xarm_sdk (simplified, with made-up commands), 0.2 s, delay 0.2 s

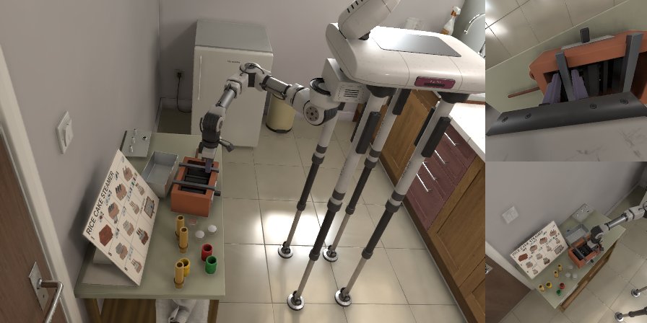R 664 73 116, 0 -1 -100, 17 99 -1, 22. Base. Camera 712 1255 1113, -12 -77 -62, -99 6 12
arm.set_servo_cartesian([664.1, 72.9, 115.8, -179.4, -0.1, 170.3])
arm.set_gripper_position(173)
base.move(0.0, 0.0, 0.0)

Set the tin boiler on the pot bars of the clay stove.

arm.set_servo_cartesian([670.3, 71.5, 140.5, -179.4, 0.0, 169.8])
base.move(0.0, -0.1, 0.0)
